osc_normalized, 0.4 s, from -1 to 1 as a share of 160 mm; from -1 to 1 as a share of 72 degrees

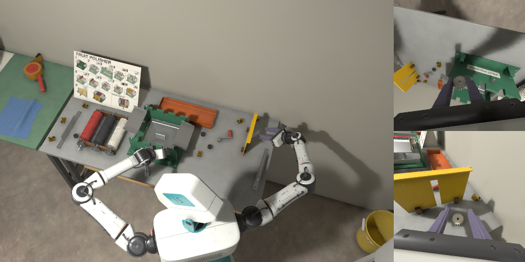R 587 -532 63, 65 39 -65, 52 -86 0, 54. L 528 57 165, 42 -42 -81, 25 91 -34, 38. Base. Camera -365 122 1832, 50 -14 -85, -23 -97 2

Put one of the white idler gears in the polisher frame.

[0.000, 0.000, 0.000, 0.000, 0.000, 0.000, 0.15, 0.077, 0.177, -0.093, 0.124, -0.142, -0.111, 0.57, 0.000, 0.000, 0.000]
